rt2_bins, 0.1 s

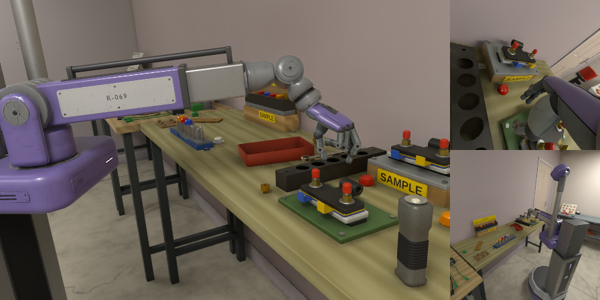R 740 96 89, 0 0 -100, 95 -32 0, 43, tips 15 19 122, 24 76 123, 7 76 123, -8 31 78, -18 32 70. Base. Camera 631 -792 387, -17 94 -29, 98 15 -8

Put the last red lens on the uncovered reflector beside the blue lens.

0 134 131 126 128 128 114 138 128 128 128 128 128 128 128 128 128 128 128 128 128 128 128 128 128 128
